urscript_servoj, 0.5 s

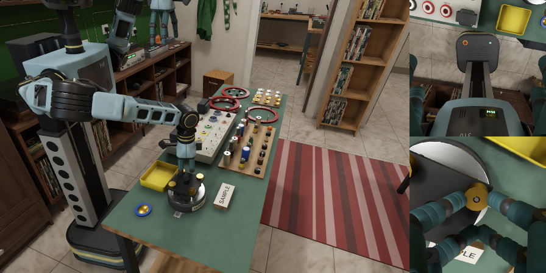R joints 110 33 -126 86 -70 68 119, 531 -190 103, 0 0 -100, -25 97 0, 17, tips 19 -17 129, 19 15 130, -19 5 126, -19 -5 126. L joints 154 -6 -128 47 -18 111 -46, 412 0 510, 0 0 -100, 0 -100 0, 112, tips 19 66 131, 19 -66 131, -19 -66 131, -19 66 131. Torso joints 674. Base. Camera 703 -811 680, -14 82 -56, 98 19 3
servoj([1.9179, 0.5789, -2.1912, 1.4997, -1.2299, 1.1847, 2.0811]) # right
rq_move(217) # right
set_thumb([0.019, -0.017, 0.129]) # right
set_index([0.019, 0.015, 0.130]) # right
set_middle([-0.019, 0.005, 0.126]) # right
set_ring([-0.019, -0.005, 0.126]) # right
servoj([2.6850, -0.1086, -2.2293, 0.8143, -0.3180, 1.9387, -0.8067]) # left
rq_move(0) # left
set_thumb([0.019, 0.066, 0.131]) # left
set_index([0.019, -0.066, 0.131]) # left
set_middle([-0.019, -0.066, 0.131]) # left
set_ring([-0.019, 0.066, 0.131]) # left
set_torso([0.674])
set_base([0.000, 0.000, 0.0000])

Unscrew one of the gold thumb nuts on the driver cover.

servoj([1.8833, 0.5969, -2.1202, 1.5598, -1.2977, 1.2183, 1.1258]) # right
rq_move(251) # right
set_thumb([0.019, 0.001, 0.122]) # right
set_index([0.019, -0.012, 0.115]) # right
set_middle([-0.019, -0.012, 0.116]) # right
set_ring([-0.019, 0.012, 0.116]) # right
servoj([2.6850, -0.1079, -2.2294, 0.8166, -0.3181, 1.9370, -0.8065]) # left
set_base([0.000, 0.000, 0.0003])
